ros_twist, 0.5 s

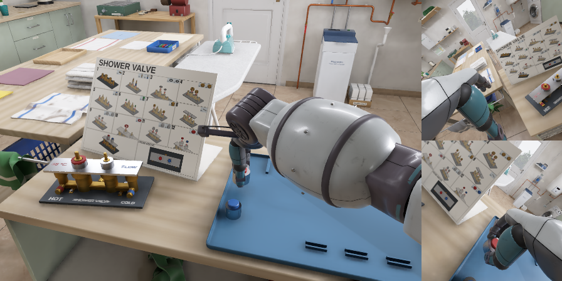R 814 -270 60, 0 0 -100, 99 11 0, 33, tips 21 31 153, 33 84 154, 8 85 154. L 673 349 314, 0 0 -100, -100 0 0, 119, tips 21 14 152, 30 -130 154, 6 -130 154. Camera 165 -341 547, 84 19 -51, 22 -98 -1

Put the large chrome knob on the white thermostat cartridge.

right_twist: {linear: {x: -0.033, y: 0.165, z: 0.076}, angular: {x: 0.00, y: 0.00, z: 0.00}}
right_gripper: {position: 0.018}
right_thumb: {thumb_x: -0.001, thumb_y: 0.009, thumb_z: -0.004}
right_index: {index_x: 0.001, index_y: -0.006, index_z: -0.002}
right_middle: {middle_x: 0.000, middle_y: -0.005, middle_z: -0.003}
left_twist: {linear: {x: 0.000, y: 0.000, z: 0.000}, angular: {x: 0.00, y: 0.00, z: 0.00}}
left_gripper: {position: 0.119}
left_thumb: {thumb_x: 0.000, thumb_y: 0.000, thumb_z: 0.000}
left_index: {index_x: 0.000, index_y: 0.000, index_z: 0.000}
left_middle: {middle_x: 0.000, middle_y: 0.000, middle_z: 0.000}
